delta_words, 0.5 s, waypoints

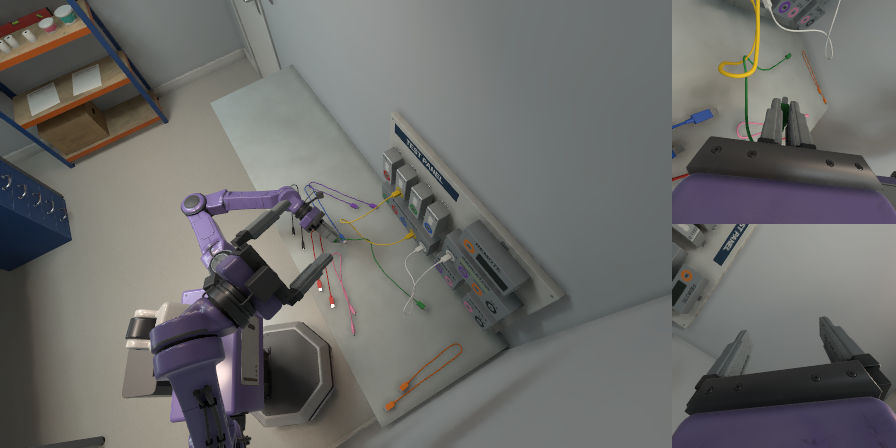R -103 449 211, 62 16 77, -50 -68 54, 94. L -137 1086 498, 71 43 -56, -22 -62 -75, 12. Base. Camera 1235, -10 89 45, 99 12 0

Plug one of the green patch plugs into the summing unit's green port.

R right 0 L right 2 up 20 away 67 tipnear 30 ccw 26 tipright 4 close 12 B500500500
